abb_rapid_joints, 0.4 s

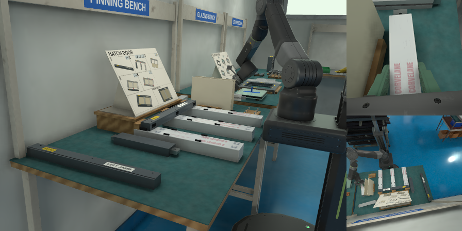R joints 53 54 80 65 42 68, 491 -395 860, 68 11 -72, 16 -99 1, 45. Torso joints 483. Base. Camera 55 1272 1202, 39 -88 -28, -91 -42 4
MoveAbsJ [53.2,54.5,80.2,64.9,42.5,67.9], vmax, fine, tool0;
g_MoveTo 44.6;
Set_torso [483.1];
Set_base [0.0,0.0,0.0];

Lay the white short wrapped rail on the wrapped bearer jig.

MoveAbsJ [51.8,41.9,83.5,57.4,45.2,82.7], vmax, fine, tool0;
g_MoveTo 34.7;
